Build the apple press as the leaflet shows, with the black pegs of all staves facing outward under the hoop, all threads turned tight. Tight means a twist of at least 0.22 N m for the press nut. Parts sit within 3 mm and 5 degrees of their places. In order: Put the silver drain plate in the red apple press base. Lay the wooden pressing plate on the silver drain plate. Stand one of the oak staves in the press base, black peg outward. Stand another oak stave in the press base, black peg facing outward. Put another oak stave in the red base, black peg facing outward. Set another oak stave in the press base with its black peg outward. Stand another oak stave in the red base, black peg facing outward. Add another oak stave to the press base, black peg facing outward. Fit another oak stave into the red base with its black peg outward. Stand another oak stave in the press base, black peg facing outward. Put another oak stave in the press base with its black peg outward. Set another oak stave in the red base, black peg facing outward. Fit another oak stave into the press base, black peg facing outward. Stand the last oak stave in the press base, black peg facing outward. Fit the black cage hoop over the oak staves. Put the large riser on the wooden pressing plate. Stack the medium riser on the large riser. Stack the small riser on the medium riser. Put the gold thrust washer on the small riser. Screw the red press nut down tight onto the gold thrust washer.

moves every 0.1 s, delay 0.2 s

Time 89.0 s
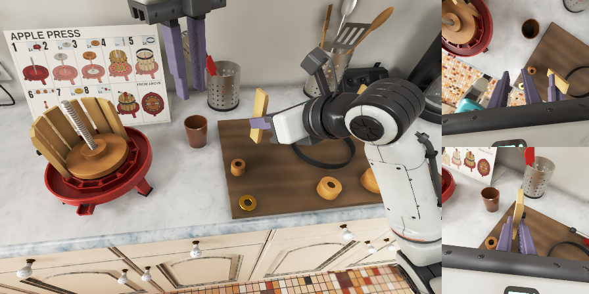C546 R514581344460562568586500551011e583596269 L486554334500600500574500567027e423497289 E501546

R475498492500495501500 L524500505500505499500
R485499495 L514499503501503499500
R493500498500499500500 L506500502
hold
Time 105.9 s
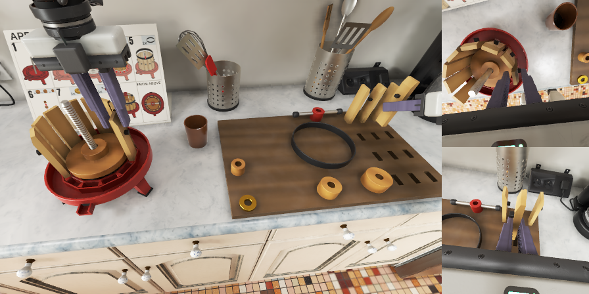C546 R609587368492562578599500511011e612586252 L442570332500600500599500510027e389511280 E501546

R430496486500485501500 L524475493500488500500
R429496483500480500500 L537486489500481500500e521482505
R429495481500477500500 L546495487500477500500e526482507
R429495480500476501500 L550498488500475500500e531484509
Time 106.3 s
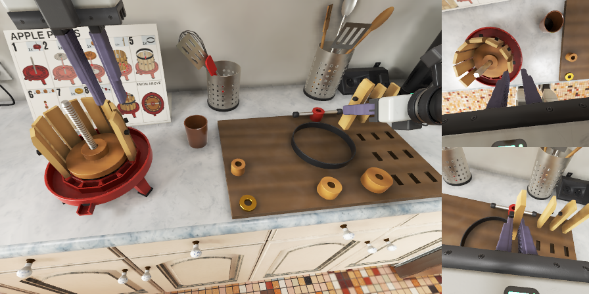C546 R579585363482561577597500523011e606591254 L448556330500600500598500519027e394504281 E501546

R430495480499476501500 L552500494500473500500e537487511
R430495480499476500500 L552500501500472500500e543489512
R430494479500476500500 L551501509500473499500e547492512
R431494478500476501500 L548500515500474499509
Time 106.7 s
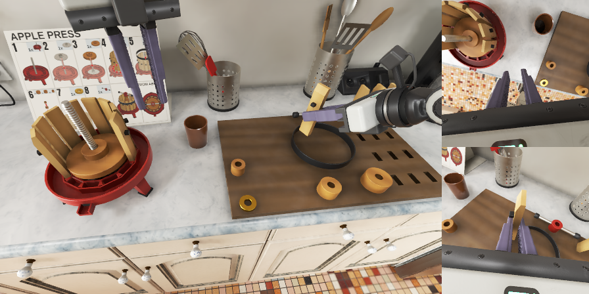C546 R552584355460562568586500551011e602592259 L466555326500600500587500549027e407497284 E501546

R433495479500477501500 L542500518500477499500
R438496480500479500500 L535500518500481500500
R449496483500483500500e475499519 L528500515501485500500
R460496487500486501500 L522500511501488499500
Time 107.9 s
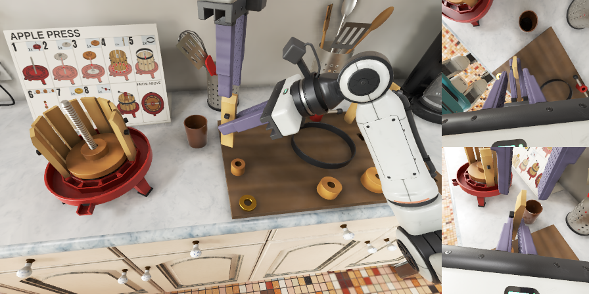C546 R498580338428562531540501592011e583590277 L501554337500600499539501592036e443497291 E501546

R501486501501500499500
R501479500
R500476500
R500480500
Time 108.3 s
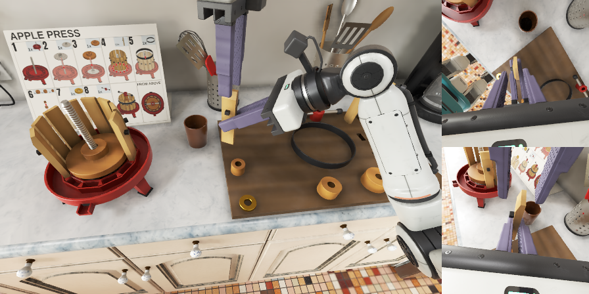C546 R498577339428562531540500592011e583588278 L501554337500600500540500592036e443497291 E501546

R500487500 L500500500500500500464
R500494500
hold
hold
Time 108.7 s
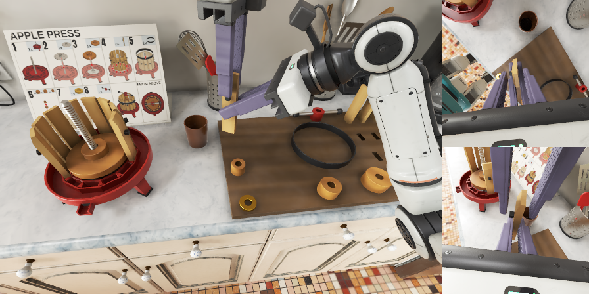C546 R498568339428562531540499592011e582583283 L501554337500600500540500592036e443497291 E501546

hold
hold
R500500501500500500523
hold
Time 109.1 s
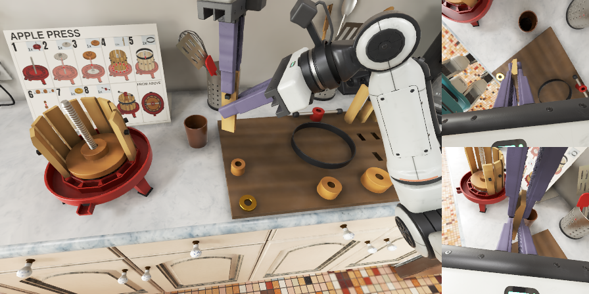C546 R498568338428562531540499592011e582583283 L501554337500600500540500592011e443497291 E501546

hold
R500500500 L500500499500500500500
hold
hold
R501500499 L499500501
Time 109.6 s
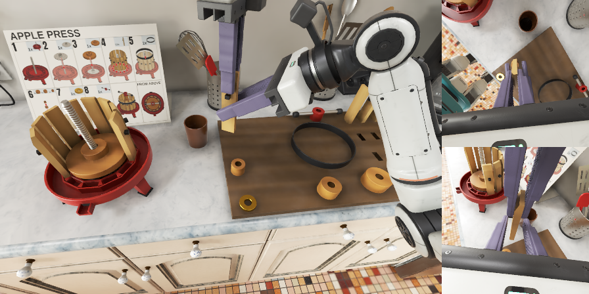C546 R498568339428562531540499592034e582583283 L501554337500600500540500592011e443497291 E501546

R507500497 L492500503
R517501495500501500500 L481501504
R533504497500504500500 L464502498
R547507502500508500500 L449504490
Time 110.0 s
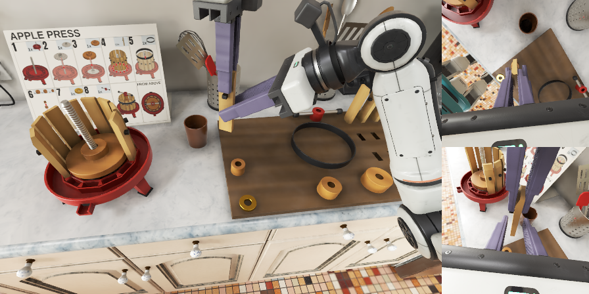C546 R500568338428562532540499592034e582583282 L498555338500600500540500592011e441497291 E501546

R556511512500513500500e527509473 L440506482
R560515521500517500500e524510472 L436507477499501500500
R561518526500519500500 L436507476
R562518527500520500500 L436507476
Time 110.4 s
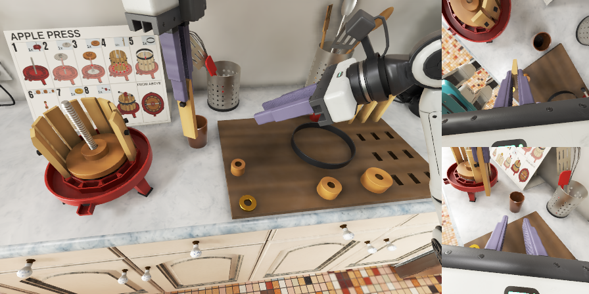C546 R522572341433562542553499585034e593586273 L476557333501600501540499592011e420495288 E501546

R562517526500521500500 L435507476
R562517525499520500500 L435508476e450512466
R563517526499520500500 L437508477499501502500
R564517526500520499500 L442506478
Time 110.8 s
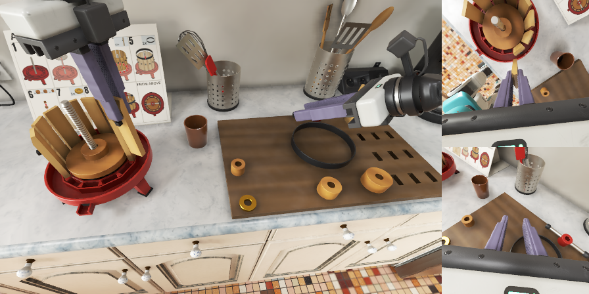C546 R549579352448561560576500565034e603589261 L447560322501600500540499592011e393499276 E501546

R563517525500520499500e504503488 L451505482
R562517524500520500500e501503492 L461504486
R560517523500519500500e501502495 L474503491
R556515521500518499500 L484502495
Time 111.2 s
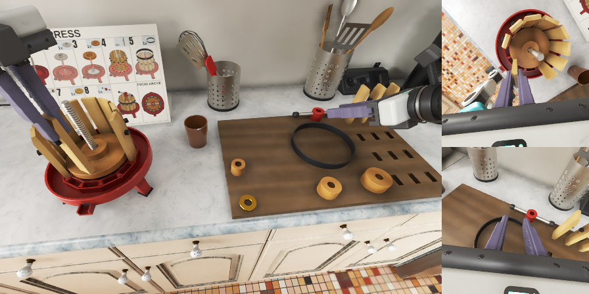C546 R573586362465562571590500544034e607590255 L427563315500600500541500591011e375507261 E501546

R546512517500515499500 L493500498
R536509514501512500500
R524506509501508500500 L500500500
R513504505500505500500 L500500500
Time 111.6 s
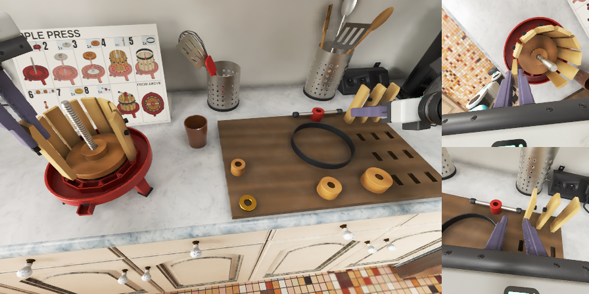C546 R599593371486562577598500518034e607589254 L418564312499600500541501591011e371510256 E501546

R506502503
hold
hold
hold
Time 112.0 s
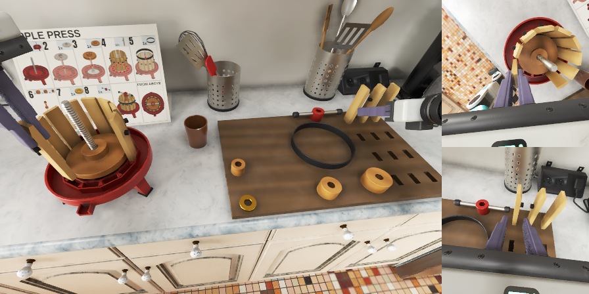C546 R604594373491562578599501511034e607589255 L418564312499600500541501591011e371510256 E501546

hold
R499502504 L496503503
R498506510 L492507506500500499500
R498510518 L493514505
R497513523 L496519503
R497514523 L499520501
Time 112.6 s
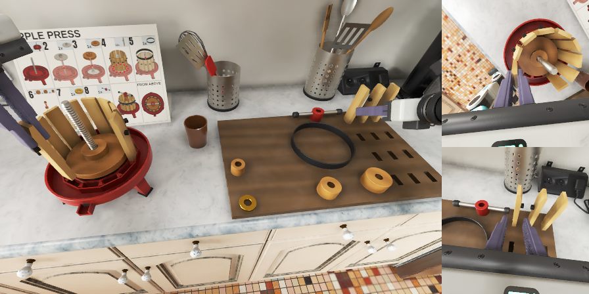C546 R604595375491562578599500511034e606589256 L417565313500600500541501591011e370511256 E501546

R498513519500500499466 L500517500
R499509513 L500513499
R499505509 L500509500
L500505500
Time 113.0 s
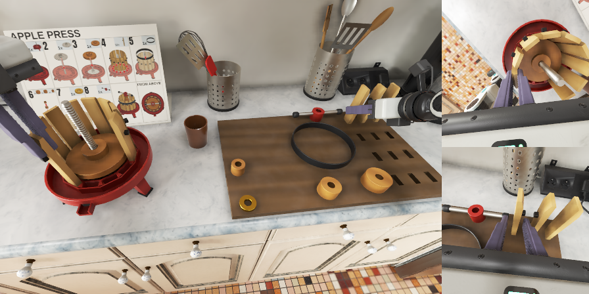C546 R603601385491562578599500512034e602588263 L416573313500600499541501591011e369515256 E501546

R500500501
hold
hold
hold
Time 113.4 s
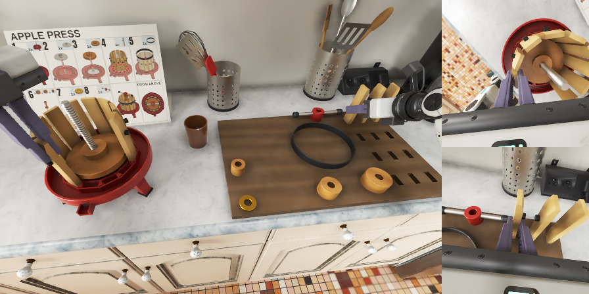C546 R603603387491562578599500511011e601588265 L416576314500600500541500591011e368516256 E501546

hold
R500493500 L500501500500500500516
R500484500
R498471500
R494464499 L500499500
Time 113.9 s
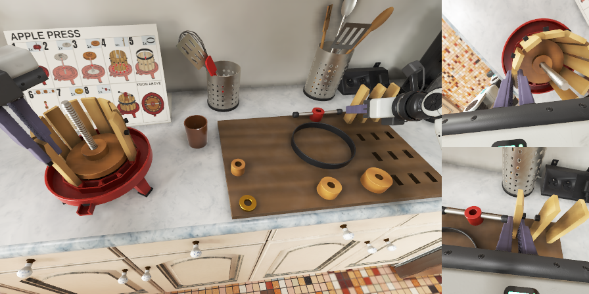C546 R603602387491562578599500511011e601588265 L416576314500600500541500591011e368516256 E501546

R482470498 L500492500
R467481495500499501500 L500482500
R453489489500497501500 L500468500e505486499
R445494482500495500500 L503457502
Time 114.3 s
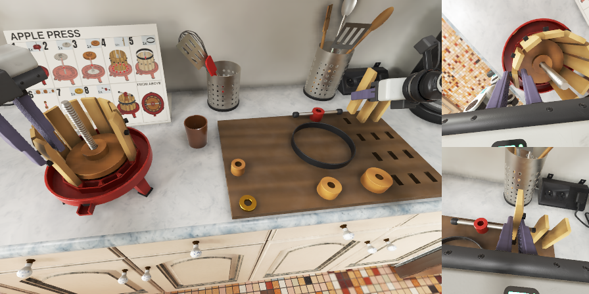C546 R599589386491562578599499511011e602584268 L416574313500600500541500591027e369515256 E501546

R441496477500493500500 L516460505500503500500
R442496473500491500500 L531471509500506500509
R443497471500490501500 L547485513500508500500
R443497471500489501500 L558495516500509500500
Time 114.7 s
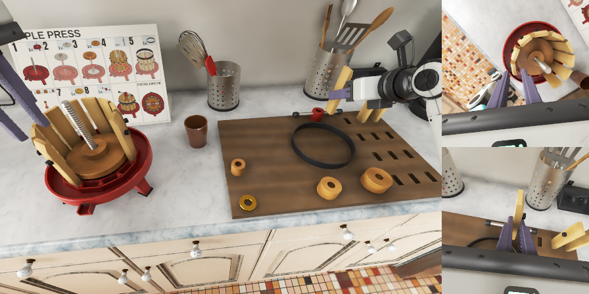C546 R576585380486561578598499518011e598588268 L419559315500600500543500590027e373508258 E501546

R442497471499489500500 L562500517500510500500e542480533
R442496471499489500500 L563501518500511500500
R442496471500490501500e481508504 L563500518501511499500
R443496471500490501500e479508505 L564500518501511499500
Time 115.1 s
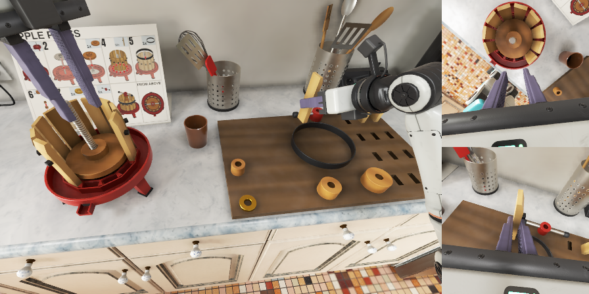C546 R554584368476561575595500530011e593592267 L439554320500600499553501585036e388499271 E501546

R443496470500490500500 L563500518501511499500
R444496470500490500500 L563501518501511499500
R446496472499490500500 L560500518501510499500
R452496475499491501500 L555500516501509499500
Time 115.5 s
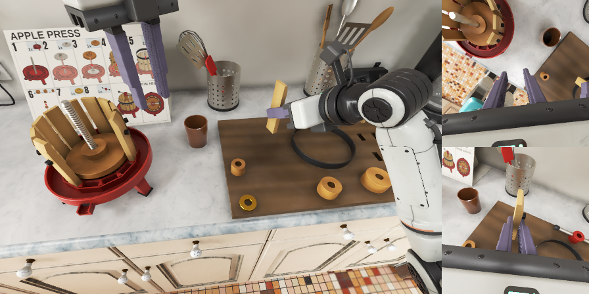C546 R526582354464561570589500545011e585595269 L470554328499600499568501574036e410495284 E501546

R460497479500492501500 L545500514501508499500
R469498484500494500500 L535500511501506500500
R479498489500496500500 L524500508501504500500
R488498493 L514500505501503499500
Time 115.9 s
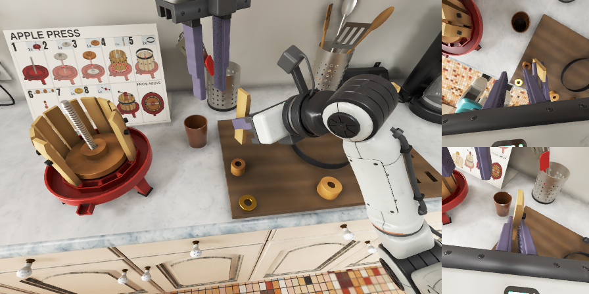C546 R507580344456562565583501555011e576596273 L491554334500600499577501564036e434497291 E501546

R494499497 L506500503
R498500499500499500500
L500500500500500500500
hold
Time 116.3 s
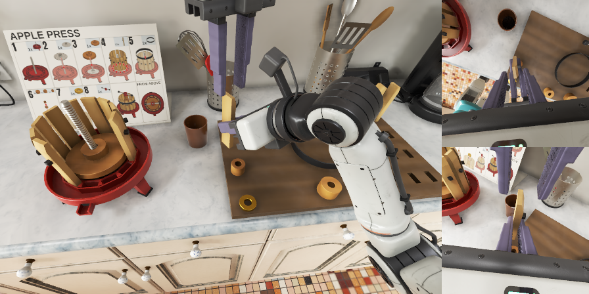C546 R499579339453561563581500559011e572596274 L501554337500600500580500560036e442499292 E501546

hold
R501494501500501500500
R502486501
R502478500
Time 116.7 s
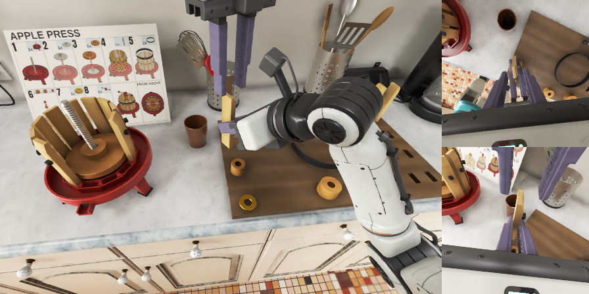C546 R499580339453562563580500560011e572596274 L501554337500600500580500560036e442499292 E501546

R501474500500500499500
R500479500
R500487500 L500500500500500500464
R500494500 L500500500
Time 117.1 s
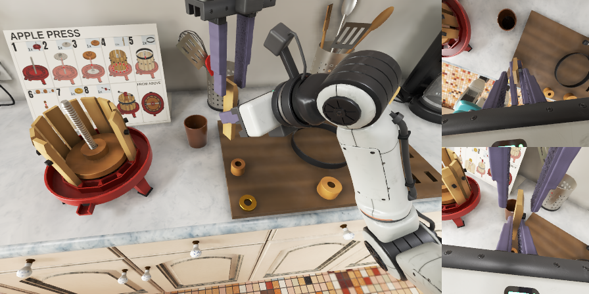C546 R500573340453562563581500559011e570591280 L501554337500600500580500560036e442499292 E501546

hold
hold
hold
hold
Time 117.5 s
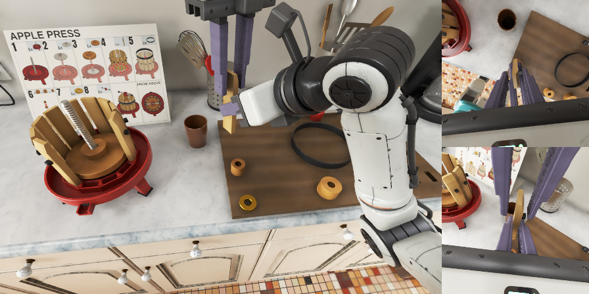C546 R500568340454562563581500559011e569589282 L501554337500600500580500560032e442499292 E501546

R501500500500500500523
hold
hold
hold
hold
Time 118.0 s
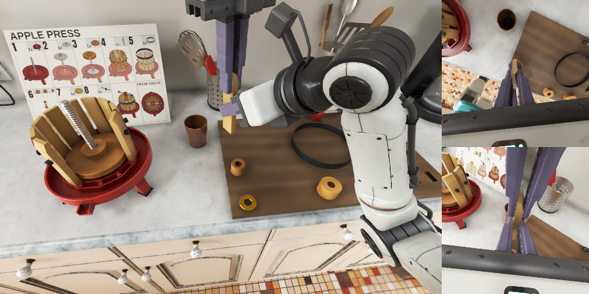C546 R499568339453562563580500560011e569589282 L501554337500600500580500560011e442499292 E501546

R499500500
R500500499 L499500501
R504500493 L495500506
R512501488500501500500e514501495 L489500510500502500500
R525503488500502500500e529500491 L482501508500510500500
